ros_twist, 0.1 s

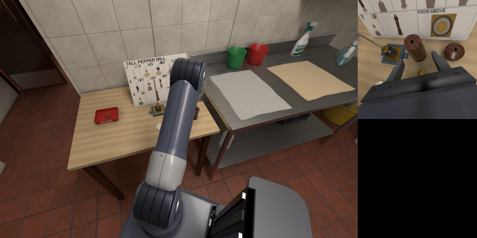R 234 -603 83, 62 -36 -70, -50 -87 0, 74. Camera -33 78 745, 23 -62 -75, -93 -35 0

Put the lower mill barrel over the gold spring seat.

twist: {linear: {x: 0.085, y: -0.041, z: -0.107}, angular: {x: 0.00, y: 0.00, z: 0.00}}
gripper: {position: 0.074}
